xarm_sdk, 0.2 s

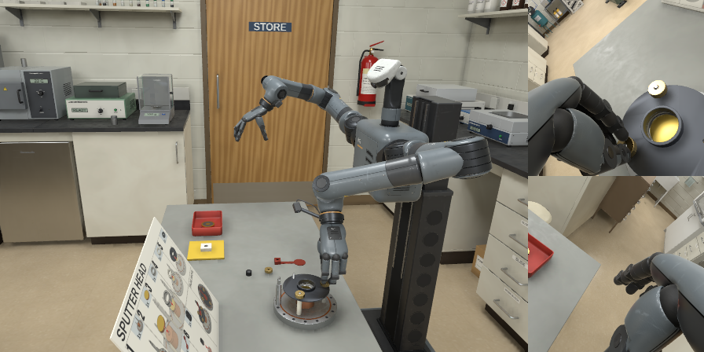R 519 -274 291, 1 -1 -100, 100 0 1, 96, tips 17 -13 122, 29 106 123, 6 107 125, -18 107 121. L 377 468 99, 2 0 -100, -3 -100 0, 5, tips 17 -36 124, 24 -56 124, 6 -57 124, -13 -40 67. Base. Camera 637 1342 681, -10 -94 -33, -99 10 2
right.set_servo_cartesian([519.2, -274.3, 290.5, 179.7, 0.3, 90.1])
right.set_gripper_position(850)
right.move_thumb(16.8, -12.7, 121.9)
right.move_index(29.1, 106.0, 123.5)
right.move_middle(5.6, 107.0, 124.6)
right.move_ring(-18.0, 106.8, 121.1)
left.set_servo_cartesian([376.8, 467.6, 98.6, 179.9, -1.0, -1.6])
left.set_gripper_position(41)
left.move_thumb(16.6, -35.6, 123.9)
left.move_index(24.3, -56.1, 124.3)
left.move_middle(5.6, -57.4, 124.2)
left.move_ring(-13.1, -40.4, 66.7)
base.move(0.0, 0.0, 0.0)

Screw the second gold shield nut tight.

right.set_servo_cartesian([521.0, -272.4, 290.3, 179.7, 0.5, 90.1])
left.set_servo_cartesian([376.9, 468.7, 90.5, 179.7, -0.5, -29.1])
left.set_gripper_position(78)
left.move_thumb(16.8, -35.5, 123.1)
left.move_index(25.3, -64.1, 126.4)
left.move_middle(5.6, -57.3, 124.3)
left.move_ring(-13.2, -40.3, 66.6)
